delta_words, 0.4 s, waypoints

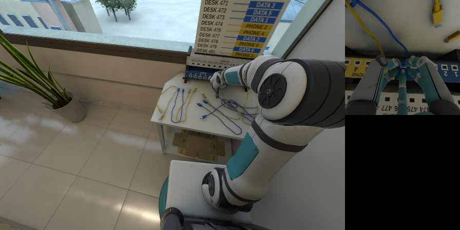R 305 516 657, 17 68 71, -50 -56 66, 28, tips 0 -22 147, 21 -7 147, 13 18 146, -13 17 147, -20 -7 146. Base. Camera 616, 0 81 58, 100 0 0

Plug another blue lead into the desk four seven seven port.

R left 16 up 15 near 51 tipnear 12 ccw 11 tipright 9 open 9t500495500i505498500m503504501r497504500l495498501 B500500500
